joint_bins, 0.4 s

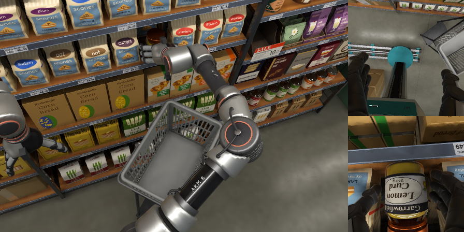R joints -36 119 26 78 -68 29 93, 720 -535 1205, 81 0 -59, 0 100 0, 89, tips 0 -54 145, 23 52 147, 0 52 147, -23 52 147. L joints 121 6 -92 87 -59 93 -9, 406 -59 1231, 0 0 -100, 0 -100 0, 126, tips 0 76 145, 23 -74 147, 0 -74 147, -23 -74 147. Torso joints 719. Camera -25 -248 2050, 45 -25 -86, -36 -93 7

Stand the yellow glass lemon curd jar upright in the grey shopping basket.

123 131 131 123 133 127 125 180 128 128 128 128 128 128 128 128 128 128 129 128 128 128 128 128 128 128 128 255 128 128 128 128 128 128 128 128 128 128 128 128 128
